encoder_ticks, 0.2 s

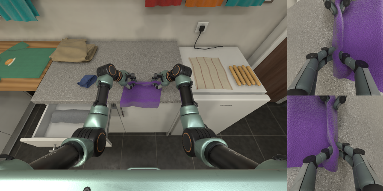R joints 26 -7 73 21 -74 -6, 650 -71 196, 39 47 -79, 90 0 45, 4, tips 0 -11 146, 12 9 147, -12 11 147. L joints 27 -8 73 21 -74 -6, 651 64 197, 39 -47 -79, -89 0 -45, 5, tips 0 13 146, 12 -7 147, -12 -10 147. Torso joints 840. Base. Head 0 56. Camera 126 0 829, 55 0 -83, 0 -100 0
2349,1963,2882,2292,1204,1980,4,0,-11,146,12,9,147,-12,11,147,2351,1955,2879,2287,1207,1977,5,0,13,146,12,-7,147,-12,-10,147,840,0,0,2048,2048,2687

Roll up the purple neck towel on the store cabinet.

2355,1964,2875,2293,1205,1980,0,0,1,141,12,-2,143,-12,1,143,2358,1958,2870,2291,1205,1976,0,0,2,141,12,4,143,-12,-2,144,840,0,0,2048,2048,2687
